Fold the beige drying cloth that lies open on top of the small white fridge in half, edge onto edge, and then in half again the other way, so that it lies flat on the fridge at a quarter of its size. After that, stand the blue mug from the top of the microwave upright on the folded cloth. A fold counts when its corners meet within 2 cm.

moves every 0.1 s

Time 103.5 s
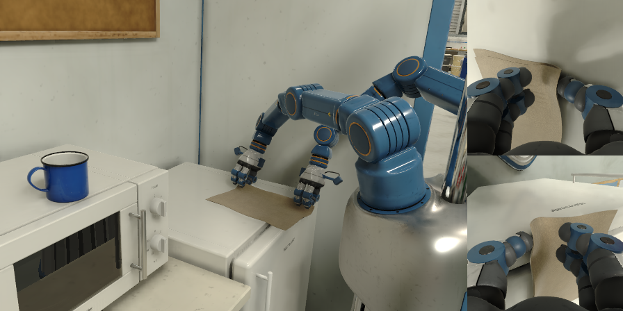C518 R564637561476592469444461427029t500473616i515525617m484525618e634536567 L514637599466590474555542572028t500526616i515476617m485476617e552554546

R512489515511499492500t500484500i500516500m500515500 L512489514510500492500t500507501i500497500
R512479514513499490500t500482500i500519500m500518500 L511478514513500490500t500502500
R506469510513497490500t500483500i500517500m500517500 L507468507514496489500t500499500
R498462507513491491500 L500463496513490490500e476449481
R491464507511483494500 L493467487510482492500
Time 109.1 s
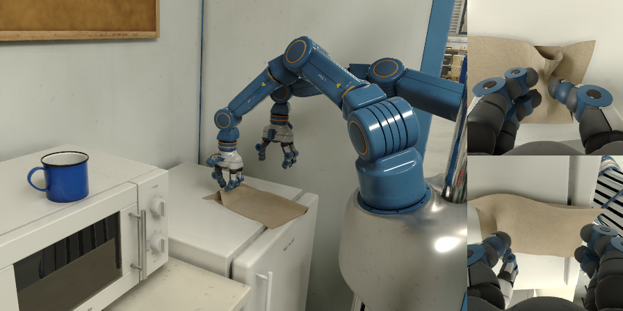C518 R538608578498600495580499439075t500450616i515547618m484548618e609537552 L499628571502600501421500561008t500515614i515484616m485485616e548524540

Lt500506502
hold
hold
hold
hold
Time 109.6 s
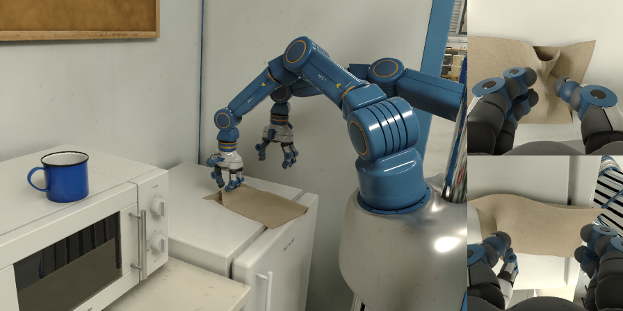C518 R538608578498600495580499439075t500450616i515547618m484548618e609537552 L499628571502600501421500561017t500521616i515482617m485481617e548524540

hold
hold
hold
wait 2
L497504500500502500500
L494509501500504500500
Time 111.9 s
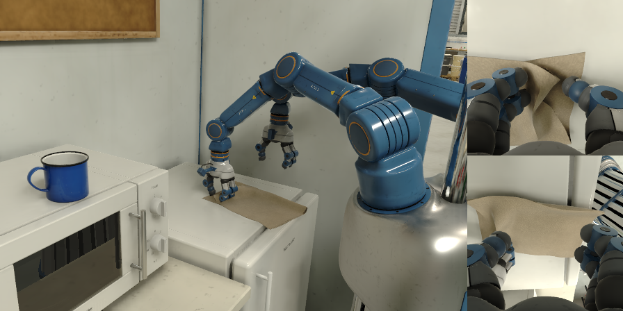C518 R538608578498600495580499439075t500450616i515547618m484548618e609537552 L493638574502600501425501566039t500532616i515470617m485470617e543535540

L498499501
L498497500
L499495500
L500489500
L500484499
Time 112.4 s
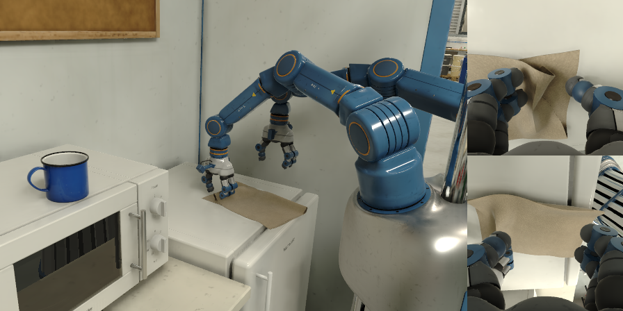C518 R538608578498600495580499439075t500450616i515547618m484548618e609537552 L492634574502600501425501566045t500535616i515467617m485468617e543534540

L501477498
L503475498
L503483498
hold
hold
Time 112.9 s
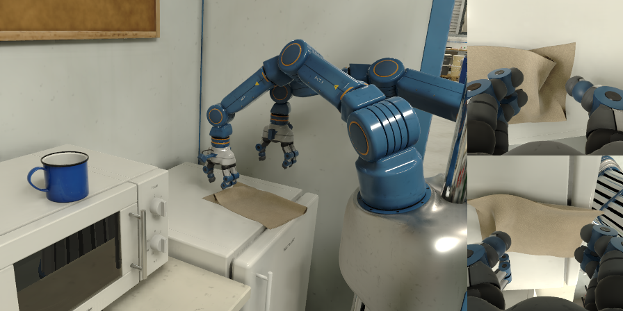C518 R538608578498600495580499439075t500450616i515547618m484548618e609537552 L493626573502600501425501566045t500535616i515467617m485467617e545526539

hold
L506494493500499500500t500502500i500497500m500497500
L514487486t500508500i500492500m500492500
L522480479501498499500t500513500i500486500m500486500
L526476474501497499500t500513500i500487500m500487500
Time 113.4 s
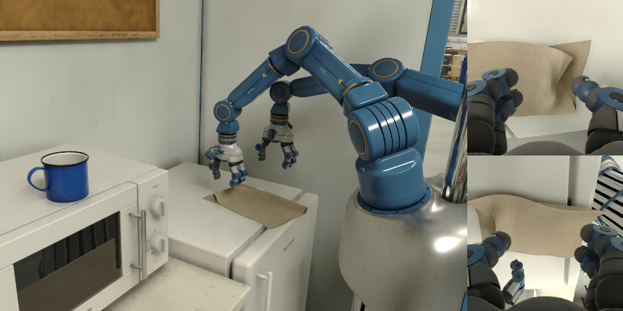C518 R538608578498600495580499439075t500450616i515547618m484548618e609537552 L500620567503600502423501564061t500543616i515459618m485459618e549518537

L527475473501497499500
L526477475501497499500
L520482480500498499500e516477489
L514488486500499499500e516488495
L507494493e510495499
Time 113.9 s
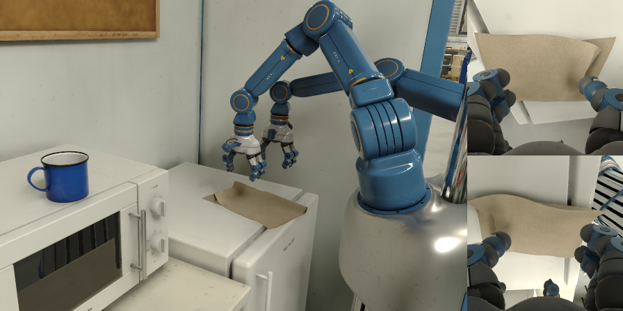C518 R538608578498600495580499439075t500450616i515547618m484548618e609537552 L511610556504600504421500561074t500549616i515453618m485453617e558502530

hold
hold
hold
R495509497501500501500
R490520494502500503500
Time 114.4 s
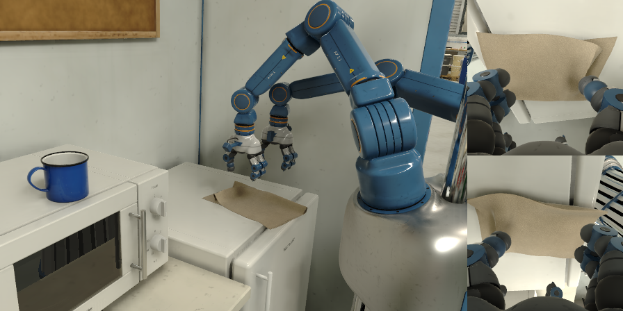C518 R536610577496600496580501439075t500450616i515547618m484548618e609538552 L511610556504600504421501561074t500549616i515453618m485453617e559501530

R486528492503500504500
R485532492504500505500
R487533492504500504500
R490532494503500503500
R495529498
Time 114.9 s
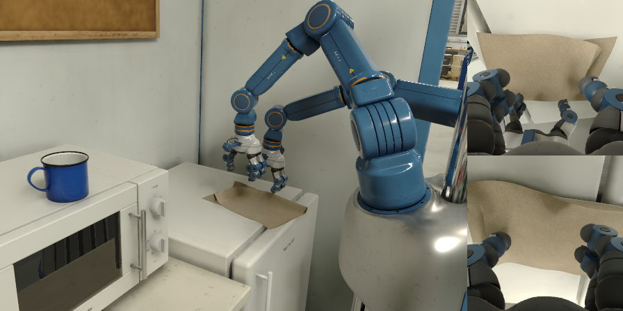C518 R530628574490599502579509440075t500450616i515547618m484548618e605546550 L511610556504600504421501561074t500549616i515453618m485453617e559501530

R500524500
R503516503
R505509505
R505505506
R504504506
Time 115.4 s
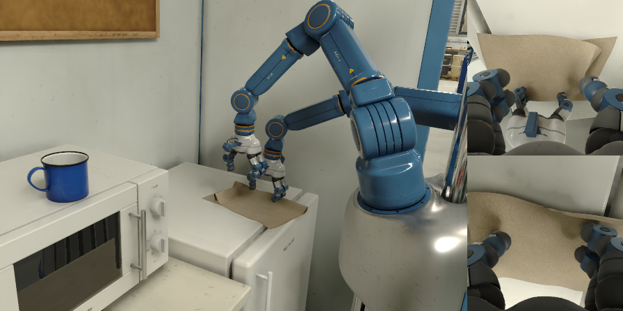C518 R531635576490599502579509440075t500450616i515547618m484548618e604552550 L511610556504600504421501561074t500549616i515453618m485453617e559501530

R503502503
hold
hold
hold
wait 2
R502501501499500500500
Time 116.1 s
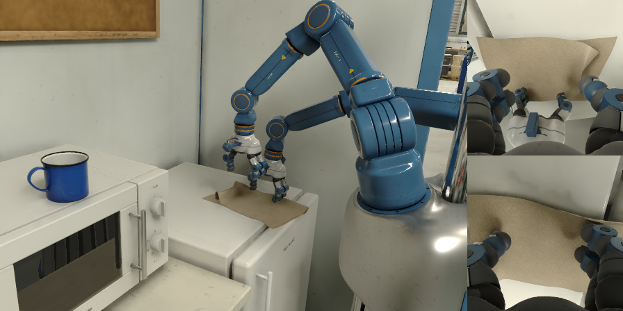C518 R532635577490599502579509440075t500450616i515547618m484548618e605552550 L511610556504600504421501561074t500549616i515453618m485453617e559501530

R505502502499500499500
R506503502499500498500
R506503501498500498500
R506503501498500498500
R506502501
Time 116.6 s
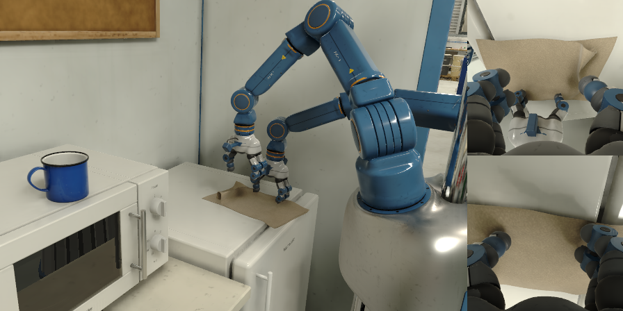C518 R535637578493600499580505440075t500450616i515547618m484548618e605554551 L511610556504600504421501561074t500549616i515453618m485453617e559501530

R503501500500500499500
R501500500
hold
hold
R500496500499501500500 L500510500
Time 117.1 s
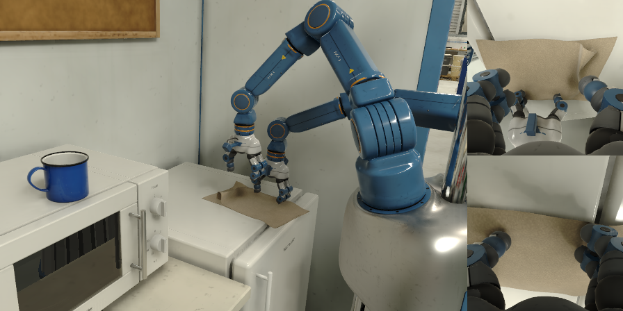C518 R536637578493600499579504439075t500450616i515547618m484548618e606554551 L511611556504600504421501561074t500549616i515453618m485453617e559501530

R500494499 L501522501500501500500
R500495499499501499500 L501533502500503500500
R500497498499502498500 L501538502500503500500
R500499497498503497500 L501539501500502500500
R501500497498503497500 L501536501500502500500
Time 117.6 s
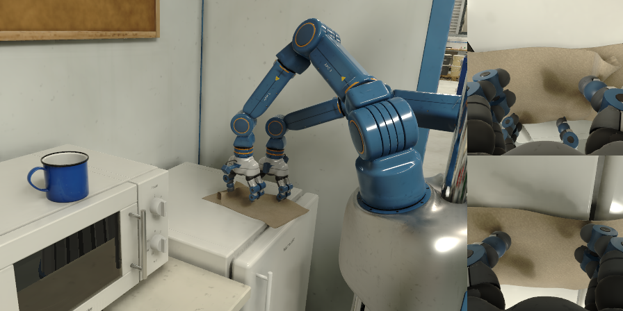C518 R536635577497600496577500436075t500450616i515547618m484548618e604554550 L512630557504600503423501564074t500549616i515453618m485453617e553513536

R500500498 L500528500
R500500499499501500500 L500521500
L500515500
R500500499500500500500 L501512499
L500506499
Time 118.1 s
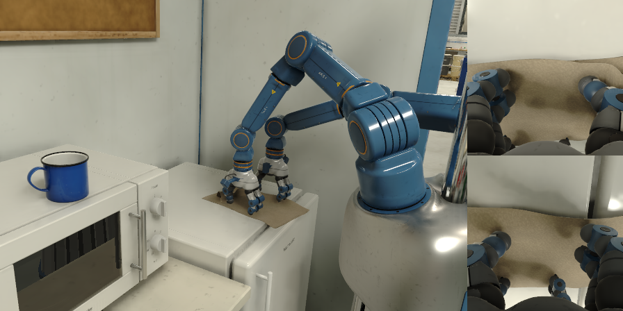C518 R536635577497600495576499435075t500450616i515547618m484548618e604555549 L512639558504600504424500565074t500549616i515453617m485453617e549520538

R500500500 L501504498
L502504497
L505504495
L507504493i501498500
L508504493
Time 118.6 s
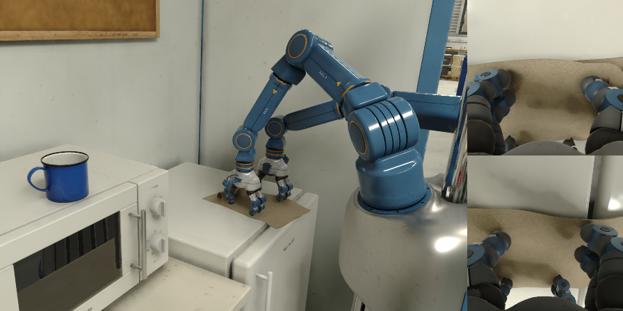C518 R536636577497600495576499435075t500450616i515547618m484548618e604555549 L513639556503600503424500565076t500551616i515454617m485453617e549519538

R500501500 L508504493t500498500m500499500
R500503500 L507504494i501497501
R500505500 Lt500497500
R499507500 L503504497i501496501m499499500
R499507500 Lt500497500
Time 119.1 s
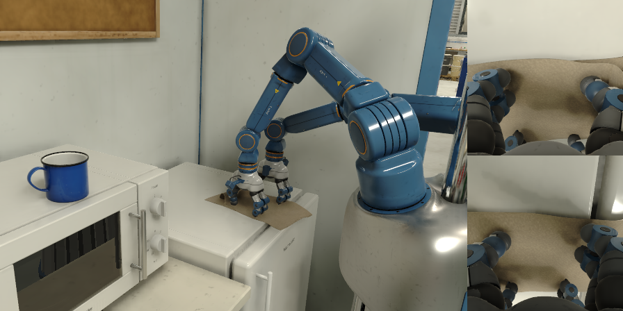C518 R536638577497600495576499435075t500450616i515547618m484548618e603557549 L515639555504600503424501565076t500551616i515453617m485452617e549518537

R500506500 Lt500497500i500496501m499499500
R500505500 Lt500497500
R500504500
Lt500497501
hold
Ri500501500m501501499 Li500496500
hold
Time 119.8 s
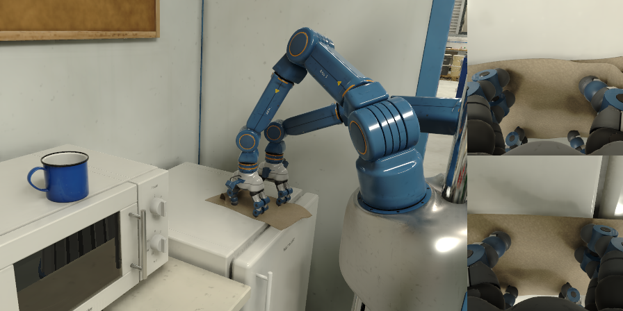C518 R536639577497600495576499435075t500450616i515548617m484548618e603559548 L515639555504600503424501565075t500549616i515452618m484452617e549518537

Lt500497500
hold
Rt500501501m500500501
R500503500t500504500i500496500m500496500 Lt500496500i500502500m500503500
Rt500509500i500491500m500490500 Lt500491500i500509500m500509500
Rt500512500i500488500m500488500 Lt500488500i500512500m500512500
Rt500512500i500488500m500488500 Lt500488500i500512500m500512500
Rt500512500i500488500m500488500 Lt500488500i500512500m500512500
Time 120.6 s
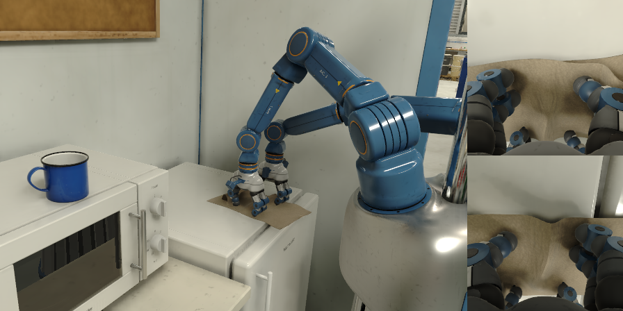C518 R536639577497600496576500435058t500459616i515540617m485539617e603559548 L515639555503600504424500565060t500542616i515458617m484461618e549518537

Rt500512500i500488500m500488500 Lt500490500i500512500m500512500
Rt500512500i500488500m500488500 Lt500502500i500512500m500512500
Rt500512500i500488500m500488500 Li500512500m500513500
Rt500512500i500488500m500488500 Li500512500m500512500
Rt500505499i500497499m500496499 Li500511500m500506499
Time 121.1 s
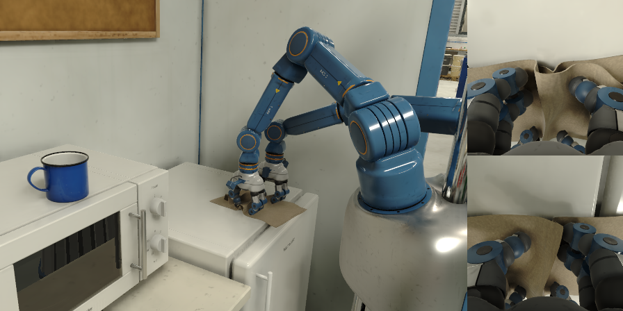C518 R536639577497600496576500435028t500474616i515525617m485524618e603559548 L516639554503600504424500565041t500538615i515474617m484476618e549518537

Rt500511494i500491496m500490495 Li500505500m500506499
Rt500518490i500485493m500485492 Li500505500
Rt500518490i500484493m500485492 Lt500496500i500502499m500504499
Rt500512493i500488495m500489495 Lt500488497i500508496m500509496
Rt500507497 Lt500481494i500512493m501514493
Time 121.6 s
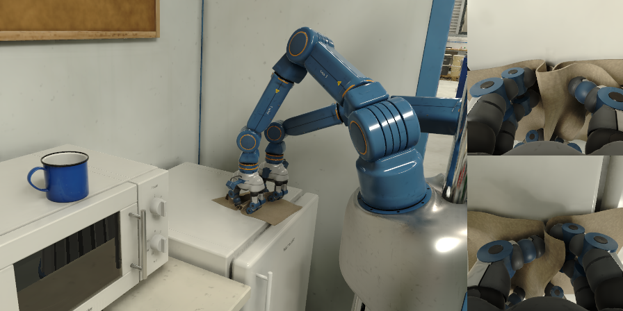C518 R536640577497600495576499435001t500489609i515513613m485512612e603559548 L516639555503600504424500565031t500536615i515482616m484483616e549518537

Rt500504498m500494498 Lt500481493i500513493m501513492
Rt500504499i500495498m500495498 Li500510495m501511494
Ri500496498m500495498 Lt500491497i501508497m500509496
Rt500503499i500497499m500496499
Rt500502499m500497499 Li501506498m500507497
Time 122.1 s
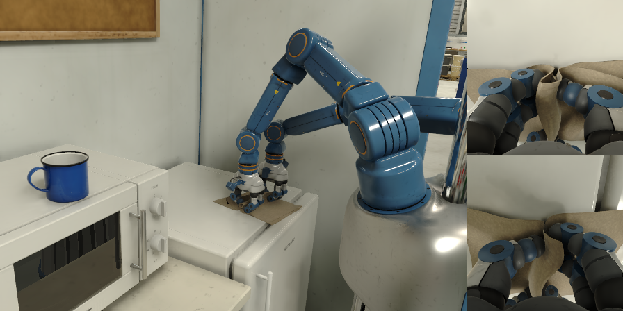C518 R536639577497600495576499435001t500489611i516513614m485511614e603559548 L516640554504600503424501565006t500522611i514492612m485494613e549519537

Rt500501500i500498500m500498500 Lt500493497i501507497m500508496
Rt500499501i500500501m500499500 Lt500492497i501507497
Rt500501500i500499500m500498500
Rt500506497i500495498m500494497 L499501500m500508497
R500501500t500507496i500494497 L499501500i501507497m500509498
Rt500507496m501494497 L499501500
Lm500509498
Ri500494497 Lm500509497
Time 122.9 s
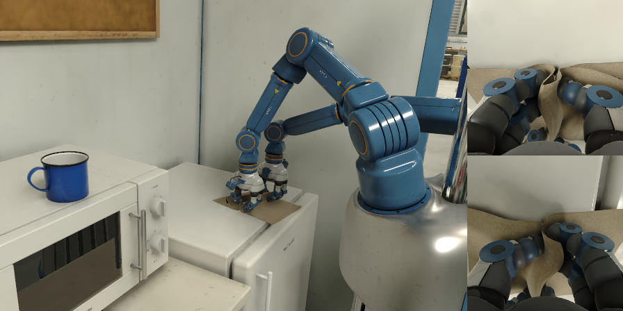C518 R536639577497600495576499435000t500489611i516512614m484510614e603559548 L516639554504600503424501565004t500522613i514494613m485497615e549518537

Rt500507496m501494496
R500500501 L499501500t500490495i501507496
R500499501m501493496 L499500500i501507497
R500497501 L499498500m500507496
R500494501 L499496500t500490495
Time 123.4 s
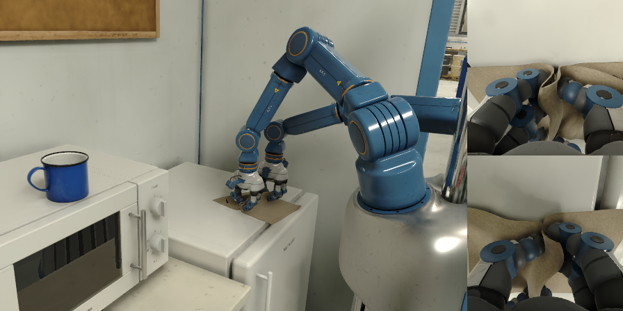C518 R536639577497600495576499435000t500489611i516511614m484511614e603558548 L516639554505600503424501565003t500523613i514495613m485499616e549517537

R500492500 L500493500t500488494i501507498m500509494
R501488499 L500489500t500488495i501509499
R501480499 L500480499
R500472500i499494497 L500472499i500509496
R500467500 L500467500t500488494i500509494m501509494
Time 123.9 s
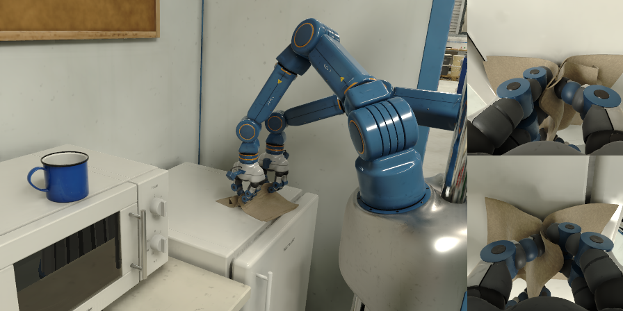C518 R536630577497600495576499435000t500490611i516511614m484511614e604551550 L516630554504600503424501565000t500521614i516499616m484500616e553511535

R500464499 L500465499t500486493i500510493m501511492
R500464499m500492496 L500464499
R499465501501500500500 L498465501501500501500
R494466506503500503500t500507495 L493467506503500503500t500487493i499510493
R487471511505500506500t500508495 L487472512505500506500
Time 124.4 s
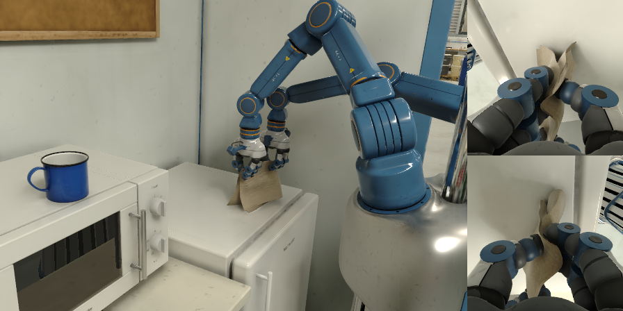C518 R534611578495600498576502435000t500489612i516510614m484510615e607539551 L514611555502600506424498565000t500519614i516500616m484500615e560499529

R480483519508500509500 L479483519508500509500t500487493
R474493525511500512500 L473493524511500512500m501511492
R471498526513500514500i500494496 L470499526513500514500t500486492
R471500526514500515500m501492495 L471501526514500515500
R473502525514500516500 L474501524514500515500
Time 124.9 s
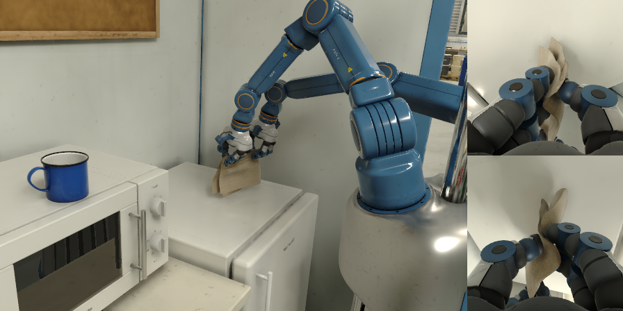C518 R520606590473595517572532439000t500490612i516510614m484510615e604540548 L500606568479595525428468562000t500519614i516500615m483501615e555498526

R475502523515500516500 L476503521514500515500
R478503521514500515500 L478503519513500515500e443504471
R479503518513500514500 L478501517513499514500e445511472
R481502517511500513500 L480498517513500513500e456516479
R485501514510500511500 L484498516511500511500e469516487
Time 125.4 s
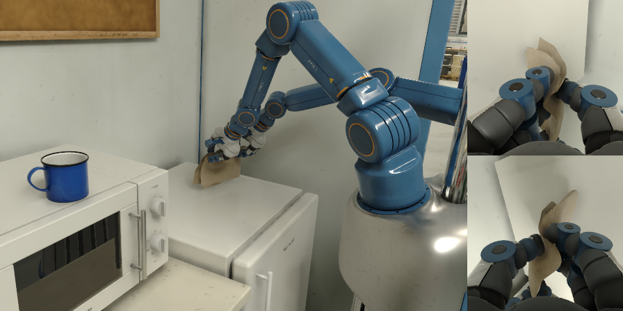C518 R509607599451579535561561449000t500490612i516510614m484510615e603544548 L489608577457580543439440552000t500519614i516500615m483501615e532502514

R490501510507500508500 L490499511508500507500
R495501504 L495500505504500503500
R499500501501500501500
hold
hold
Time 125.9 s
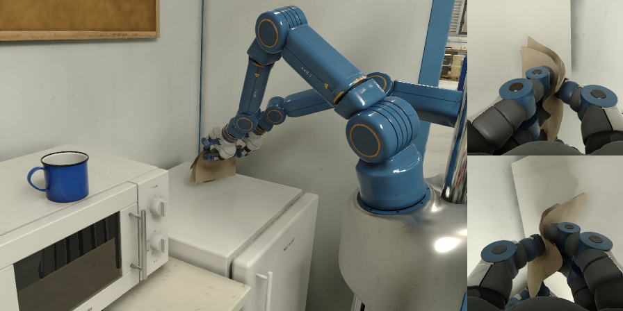C518 R505607603443571541555570454000t500490612i516510614m485510615e602546547 L485608581450571549445430546000t500519614i517501615m483501615e527505512

hold
hold
hold
hold
hold
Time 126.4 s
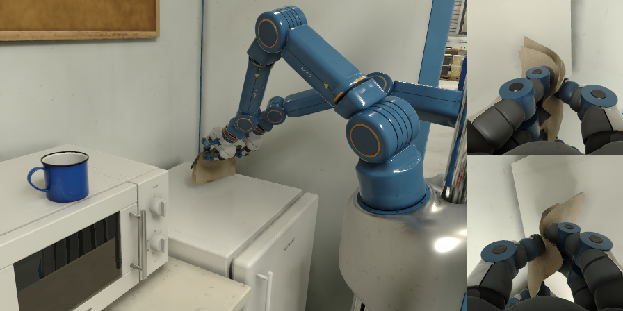C518 R505607603443571541555570454000t500490612i516510614m485510615e602546547 L485608581450572549445430546000t500519614i517501615m483501615e527505512

hold
hold
R500499500
hold
hold
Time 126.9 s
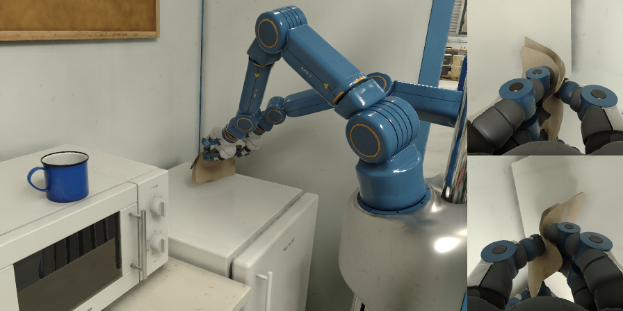C518 R505607603443571541555570454000t500490612i516510614m485510615e602547547 L485608581450572549445430546000t500519614i517501615m483501615e527505512

hold
hold
hold
hold
hold
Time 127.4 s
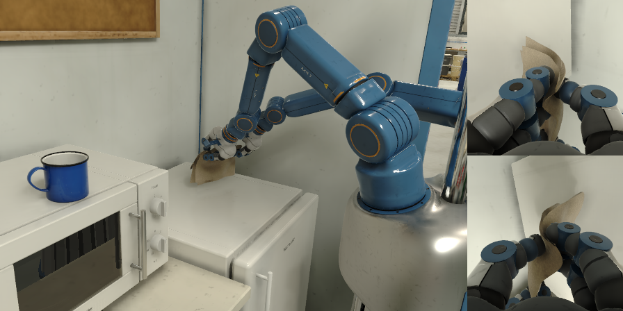C518 R505607603443571541555570454000t500490612i516510614m485510615e602547547 L485608581450572549445430546000t500519614i517501615m483501615e527505512

hold
hold
hold
R504508497498500498500 L504508496498500498500
R508517493496500495500t500506496i499495497m500493496 L508516493496500496500t500488493i499508494m502509493
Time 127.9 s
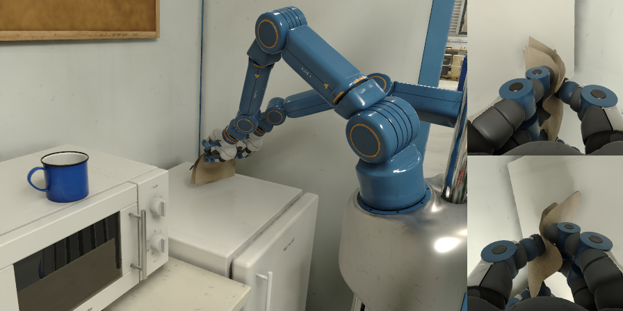C518 R506610602445574540556568452000t500490612i516510614m484510615e602547547 L486610580452574548444432548000t500519615i517501615m483501615e527506512

R511521490495500494500t500505497i499496498m500494496 L511521490494500494500t500489494i499507495m502508494
R514520487494500494500i499497498m500494497 L514520487494500493500m502507495
R518515483494500494500t500504497m500495497 L518515483494500494500t500490495i499506496
R521510480494500494500i499497498e512482509 L521510480494500494500m502507495
R522508480495500494500t500504498i499497499e512483509 L522508480495500494500t500491495
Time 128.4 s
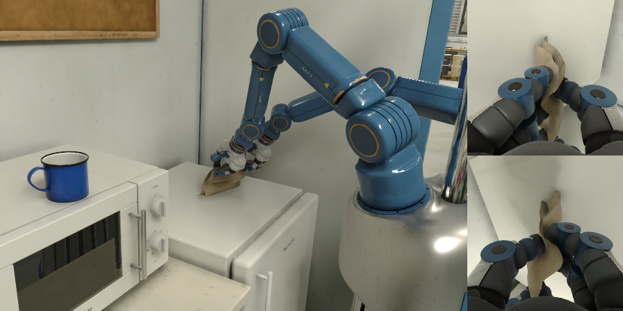C518 R514618595453582533563557447000t500490612i516510614m484510615e605543550 L494618573461583540437444554000t500519615i517500616m483500615e528506514

R522509480495500494500e509484506 L522509480495500494500
R520512481 L521512481m502507496
R520514482m500495498 L519514481t500491496
R519516482 L518516482
R517516483 L517517484501500501500i499506496
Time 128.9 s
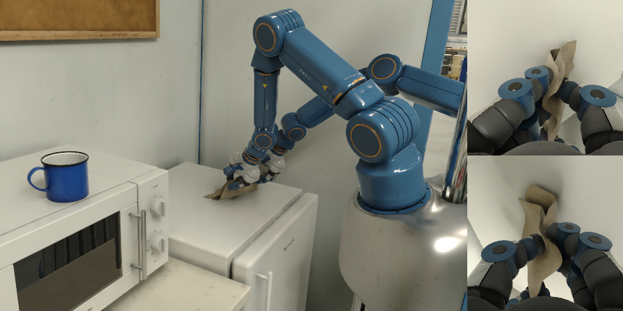C518 R527626585458586529566551444000t500489613i516510615m484510616e609534551 L507626562465586537435449556000t500519615i517500616m483501615e525507513

R516517484501500501500 L516517485t500491495
R516516485 L516516485501500501500
R514513487 L514513487
R512510489e485493481 L512511488
R512510490e497498496 L511509490e492510499
